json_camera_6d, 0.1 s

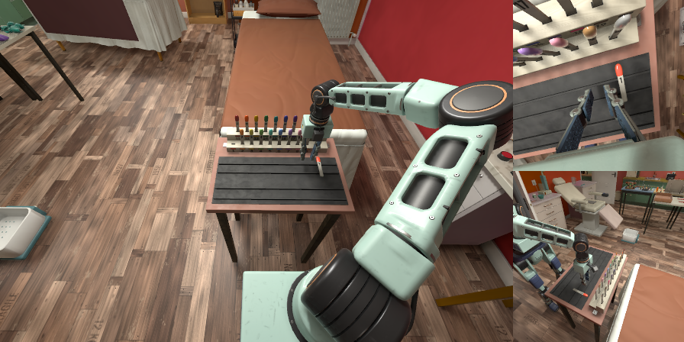R 209 -64 858, 0 60 80, 100 1 -1, 27. Base. Camera 714, 0 -61 -80
{"arm": {"position": [0.209, -0.064, 0.858], "rotation": [0.008, -0.800, 0.600, 1.000, 0.006, -0.006], "gripper": 0.027}, "base": [0.000, 0.000, 0.000]}

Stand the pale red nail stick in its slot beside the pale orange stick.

{"arm": {"position": [0.251, -0.050, 0.861], "rotation": [0.009, -0.690, 0.724, 1.000, -0.001, -0.013], "gripper": 0.027}, "base": [0.000, 0.000, 0.000]}
